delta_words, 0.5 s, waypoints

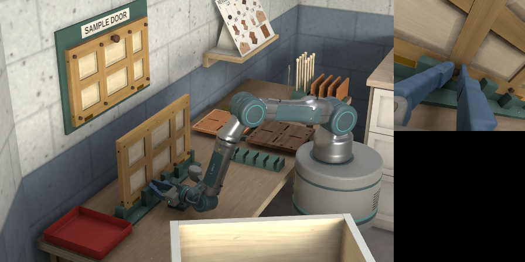R -172 1233 2112, -79 4 61, 59 -17 79, 12. Base. Camera 1310, 0 43 90, 100 0 0

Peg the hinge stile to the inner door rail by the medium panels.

R right 3 down 1 near 1 tipaway 0 open 15 B500500500
